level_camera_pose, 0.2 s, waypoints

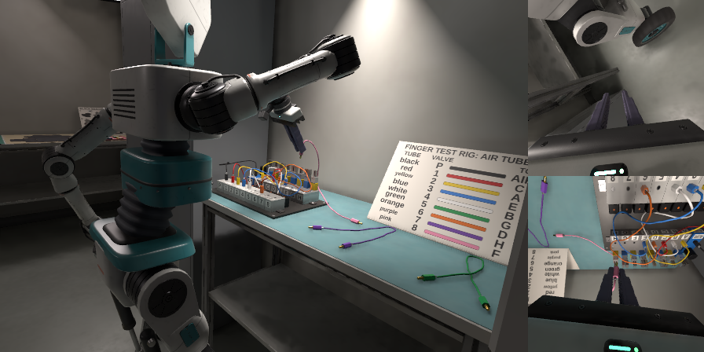R 138 137 1121, 45 81 37, -54 -8 84, 12. L -497 694 1165, 49 85 17, -82 52 -23, 30. Base. Camera 1207, 1 21 98, 100 -5 0
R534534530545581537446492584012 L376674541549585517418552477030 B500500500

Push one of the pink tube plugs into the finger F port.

R530542539546579540439496579000
